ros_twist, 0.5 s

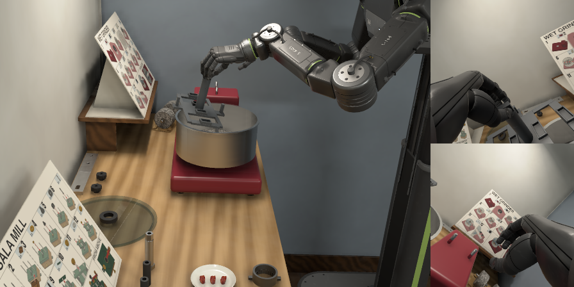R 502 -228 304, 58 0 -82, 82 0 58, 24, tips 12 21 104, 18 58 105, 3 58 105, -10 58 102, -23 60 91. L 603 100 364, 47 -20 -86, -88 -20 -43, 6, tips 13 -30 104, 18 -49 106, 4 -49 106, -11 -43 103, -24 -44 92. Base. Camera 639 1555 795, -4 -91 -40, -100 2 5

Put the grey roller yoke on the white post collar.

right_twist: {linear: {x: -0.001, y: 0.000, z: 0.000}, angular: {x: 0.00, y: 0.00, z: 0.00}}
right_gripper: {position: 0.024}
right_thumb: {thumb_x: 0.000, thumb_y: 0.000, thumb_z: 0.000}
right_index: {index_x: 0.000, index_y: 0.000, index_z: 0.000}
right_middle: {middle_x: 0.000, middle_y: 0.000, middle_z: 0.000}
right_ring: {ring_x: 0.000, ring_y: 0.000, ring_z: 0.000}
right_little: {little_x: 0.000, little_y: 0.000, little_z: 0.000}
left_twist: {linear: {x: -0.014, y: -0.098, z: -0.037}, angular: {x: 0.04, y: 0.44, z: -0.18}}
left_gripper: {position: 0.000}
left_thumb: {thumb_x: 0.000, thumb_y: 0.002, thumb_z: 0.002}
left_index: {index_x: 0.000, index_y: 0.002, index_z: 0.000}
left_middle: {middle_x: 0.000, middle_y: 0.000, middle_z: 0.000}
left_ring: {ring_x: 0.000, ring_y: 0.000, ring_z: 0.000}
left_little: {little_x: 0.000, little_y: 0.000, little_z: 0.000}
cmd_vel: {linear: {x: 0.000, y: 0.000}, angular: {z: 0.000}}
